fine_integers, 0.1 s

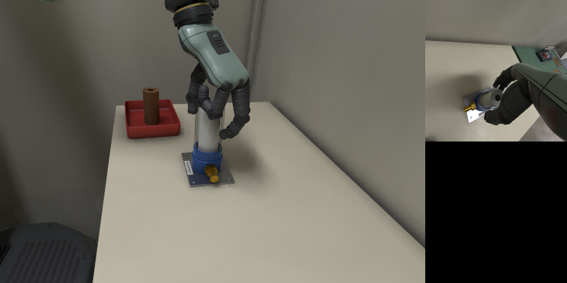R 591 -191 120, -14 15 -98, 67 -71 -21, 67, tips 19 13 149, 30 99 150, 8 100 150, -13 49 79. Camera 501 -678 346, 17 85 -49, 99 -16 7
59147,-19106,12006,-27403,-10841,1196,6735,1910,1286,14881,3034,9891,15004,785,9972,15007,-1331,4859,7938

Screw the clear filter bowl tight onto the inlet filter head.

59212,-18999,11897,-25597,-14693,1531,6729,1917,1297,14883,3030,9885,15006,787,9956,15006,-1331,4859,7949
